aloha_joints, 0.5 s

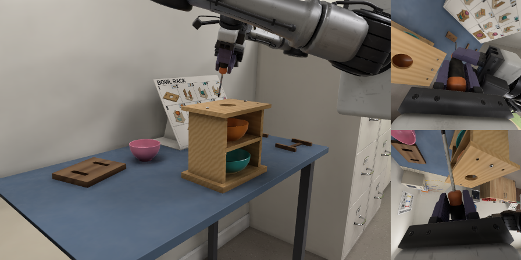R joints 92 31 -82 106 -67 60 134, 471 14 328, -10 66 -74, -90 -38 -21, 30. L joints 111 34 -92 122 88 -67 -69, 455 34 360, 35 -36 -87, 25 -85 45, 29. Torso joints 332. Base. Camera -71 915 368, 57 -79 -24, -81 -59 1
[1.931, 0.597, -1.608, 2.121, 1.543, -1.175, -1.201, 0.31, 1.611, 0.546, -1.432, 1.846, -1.174, 1.051, 2.340, 0.32, 0.332, 0.000, 0.000, 0.000]

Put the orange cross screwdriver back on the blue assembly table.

[1.931, 0.597, -1.609, 2.121, 1.543, -1.175, -1.202, 0.53, 1.611, 0.547, -1.432, 1.847, -1.174, 1.051, 2.337, 0.00, 0.332, 0.000, 0.000, 0.000]
